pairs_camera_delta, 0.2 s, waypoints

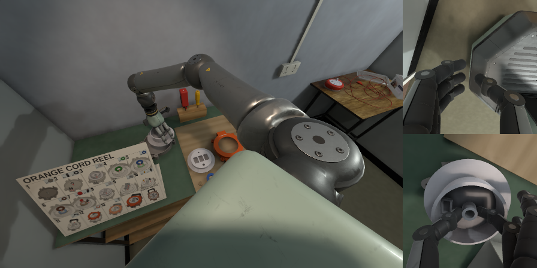R -231 -7 819, 5 66 75, 75 48 -46, 18, tips 0 -19 145, 23 79 145, 0 16 146, -23 77 145. L -248 864 722, 0 61 79, 69 -57 44, 13, tips 0 17 145, 23 -15 147, 0 -15 147, -23 -15 147. Base. Head -46 52. Camera 1537, 0 -62 -79

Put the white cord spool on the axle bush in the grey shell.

R: position x=-18 y=+9 z=-2 rotation rx=+0.0 ry=-5.7 rz=-7.3 grip=-14 thumb thumb_x=+0 thumb_y=+13 thumb_z=-4 index index_x=+0 index_y=+0 index_z=+0 middle middle_x=+0 middle_y=-17 middle_z=-7 ring ring_x=+0 ring_y=+1 ring_z=+0 | L: position x=+0 y=+0 z=+0 grip=+1 thumb thumb_x=+0 thumb_y=+0 thumb_z=+0 index index_x=+0 index_y=-1 index_z=+0 middle middle_x=+0 middle_y=-1 middle_z=+0 ring ring_x=+0 ring_y=-1 ring_z=+0 | base forward=+0 left=+0 turn_left=+0.0
